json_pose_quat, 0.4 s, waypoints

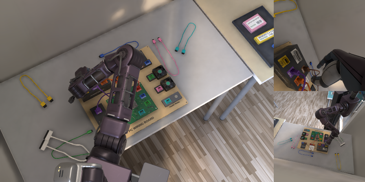R 300 -475 188, -35 -40 -85, 77 -63 -2, 14, tips 13 21 105, 13 58 105, 5 37 62, -8 34 55, -18 33 50. Base. Camera -74 105 1583, 9 -39 -92, -95 -31 3
{"arm": {"position": [0.300, -0.475, 0.188], "rotation": [0.111, 0.868, 0.413, -0.253], "gripper": 0.014, "thumb": [0.013, 0.021, 0.105], "index": [0.013, 0.058, 0.105], "middle": [0.005, 0.037, 0.062], "ring": [-0.008, 0.034, 0.055], "little": [-0.018, 0.033, 0.050]}, "base": [0.000, 0.000, 0.000]}

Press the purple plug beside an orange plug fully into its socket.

{"arm": {"position": [0.301, -0.473, 0.139], "rotation": [0.114, 0.873, 0.403, -0.248], "index": [0.013, 0.058, 0.106]}}
